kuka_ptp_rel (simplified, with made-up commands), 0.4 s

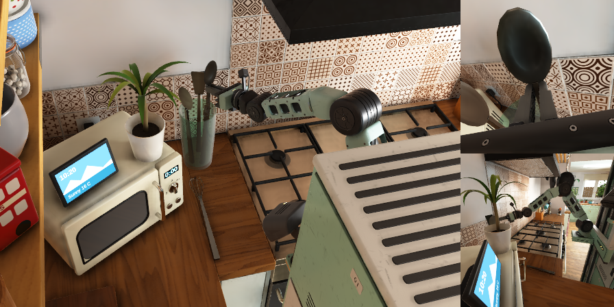R joints -19 33 10 93 -7 -23 6, 886 236 312, 83 52 -22, 51 -86 -11, 8. Torso joints 719. Camera -423 565 1355, 68 -21 -71, -26 -97 4

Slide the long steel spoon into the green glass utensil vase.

PTP_REL {A1 0.46, A2 4.25, A3 0.03, A4 1.92, A5 -1.84, A6 -7.79, A7 0.07}
GRIP(29.3)
